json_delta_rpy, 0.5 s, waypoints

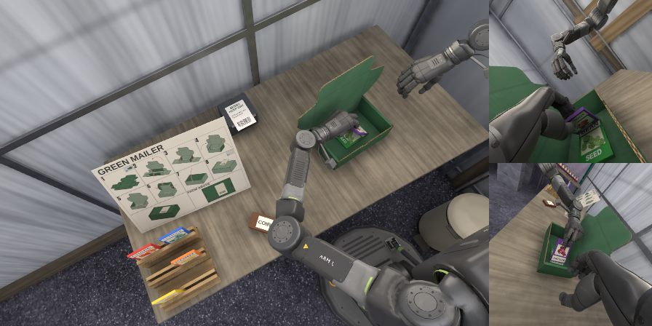R 491 -230 167, 1 7 -100, 27 96 7, 42, tips 15 19 125, 21 75 125, 4 75 125, -12 76 121, -27 78 109. L 512 -35 84, 6 -64 -77, -8 76 -64, 2, tips 15 -36 124, 24 -54 125, 5 -52 125, -10 -43 56, -22 -41 51. Base. Camera 178 430 1008, 39 -8 -92, -44 -89 -11

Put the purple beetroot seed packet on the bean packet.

{"right": {"position": {"x": -0.1, "y": -0.1, "z": 0.1}, "rotation": {"roll": -0.1, "pitch": 0.0, "yaw": 0.0}, "grip": 0.44, "thumb": {"thumb_x": 0.5, "thumb_y": 0.4, "thumb_z": -0.3}, "index": {"index_x": 0.0, "index_y": -0.2, "index_z": 0.0}, "middle": {"middle_x": 0.0, "middle_y": 0.4, "middle_z": 0.0}, "ring": {"ring_x": 0.0, "ring_y": -0.4, "ring_z": 0.0}, "little": {"little_x": 0.0, "little_y": -0.2, "little_z": 0.0}}, "left": {"position": {"x": -1.3, "y": 8.7, "z": -15.9}, "rotation": {"roll": 5.6, "pitch": 0.6, "yaw": 0.0}, "grip": 0.05, "thumb": {"thumb_x": 0.0, "thumb_y": 1.2, "thumb_z": 0.1}, "index": {"index_x": 0.0, "index_y": -1.0, "index_z": 0.1}, "middle": {"middle_x": 0.0, "middle_y": -0.9, "middle_z": 0.0}, "ring": {"ring_x": -0.2, "ring_y": 0.5, "ring_z": -0.2}, "little": {"little_x": 0.3, "little_y": 0.0, "little_z": -0.1}}, "base": {"forward": 0.0, "left": 0.1, "turn_left": 0.0}}
